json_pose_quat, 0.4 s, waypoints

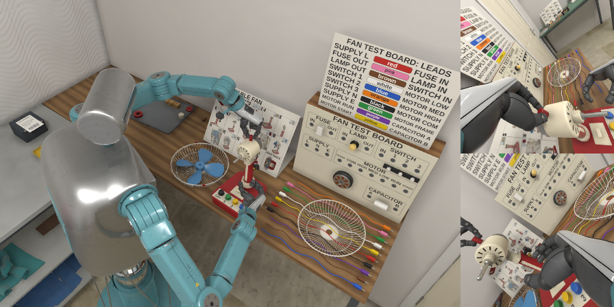R 479 -146 188, 20 98 0, 93 -19 -31, 37, tips 14 21 124, 21 73 125, 4 72 126. L 557 -53 327, 4 0 -100, -73 68 -3, 1, tips 15 -35 124, 16 -56 126, 7 -45 63. Base. Camera -113 -853 1281, 41 57 -71, 83 -56 2
{"right": {"position": [0.479, -0.146, 0.188], "rotation": [0.528, -0.611, -0.357, -0.470], "gripper": 0.037, "thumb": [0.014, 0.021, 0.124], "index": [0.021, 0.073, 0.125], "middle": [0.004, 0.072, 0.126]}, "left": {"position": [0.557, -0.053, 0.327], "rotation": [0.017, -0.398, 0.917, -0.007], "gripper": 0.001, "thumb": [0.015, -0.035, 0.124], "index": [0.016, -0.056, 0.126], "middle": [0.007, -0.045, 0.063]}, "base": [0.000, 0.000, 0.000]}

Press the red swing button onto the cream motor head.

{"right": {"thumb": [0.015, 0.021, 0.125], "index": [0.021, 0.072, 0.125]}, "left": {"position": [0.557, -0.053, 0.322], "gripper": 0.000, "thumb": [0.019, -0.062, 0.112], "index": [0.021, -0.029, 0.112]}}
